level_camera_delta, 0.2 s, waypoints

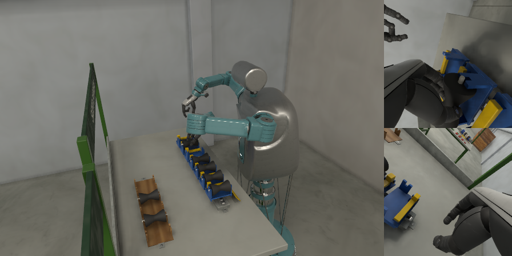R -54 658 1644, 0 100 0, -97 0 -24, 15, tips 15 26 124, 15 68 126, 6 43 74. L -47 746 1427, -50 85 -15, 28 0 -96, 22, tips 16 -28 124, 21 -64 125, 5 -66 125. Base. Camera 849, -2 42 91, 100 5 0

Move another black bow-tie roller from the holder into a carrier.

R500500500500500500501t500499500i500500500m500500499 L500508500500500500485t500485496i500508497m500508497 B500500500
